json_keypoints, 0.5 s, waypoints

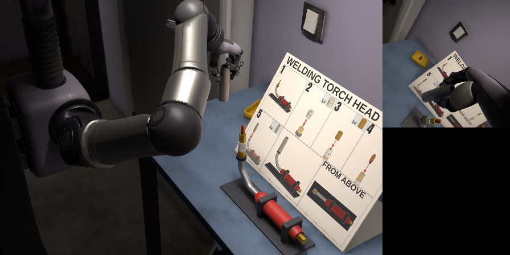R 419 -135 283, 0 0 -100, 100 7 0, 18, tips 12 24 104, 20 54 105, 5 55 105, -8 35 48. Base. Camera -165 -1022 894, 40 71 -58, 87 -49 -1
{"arm": {"points": [418.6, -135.3, 403.3, 400.0, -136.5, 283.3, 437.8, -133.9, 283.4], "thumb": [12.4, 24.1, 104.0], "index": [19.8, 54.3, 104.9], "middle": [5.4, 55.0, 105.1], "ring": [-8.2, 35.3, 47.6]}, "base": [0.0, 0.0, 0.000]}

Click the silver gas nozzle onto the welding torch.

{"arm": {"points": [417.8, -222.6, 382.7, 406.0, -223.2, 262.7, 429.0, -222.9, 262.6], "thumb": [13.5, 37.8, 100.2], "index": [18.7, 47.2, 103.0], "middle": [5.2, 48.1, 102.8], "ring": [-8.2, 34.6, 48.2]}}
